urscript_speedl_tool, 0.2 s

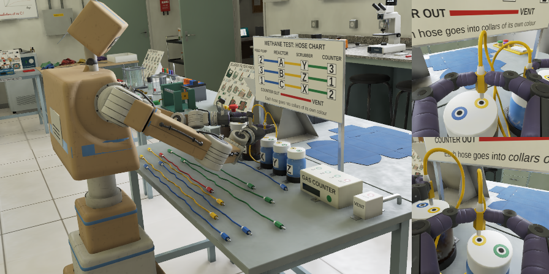R 204 468 1711, 55 0 83, 83 0 -55, 7, tips 0 -13 130, 0 11 131. L 162 447 1794, 100 0 -6, -6 0 -100, 7, tips 0 13 130, 0 -11 131. Base. Camera 629, -2 28 96, 100 7 0

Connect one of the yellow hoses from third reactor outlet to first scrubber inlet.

speedl(in_tool([-0.014, 0.002, 0.005, 0.00, 0.00, 0.00]), a=5) # right
rq_move(255) # right
set_thumb([0.000, 0.000, 0.000]) # right
set_index([0.000, 0.000, 0.000]) # right
speedl(in_tool([-0.021, -0.005, 0.007, 0.00, 0.00, 0.00]), a=5) # left
rq_move(255) # left
set_thumb([0.000, 0.000, 0.000]) # left
set_index([0.000, 0.000, 0.000]) # left
set_base([0.000, 0.000, 0.00])
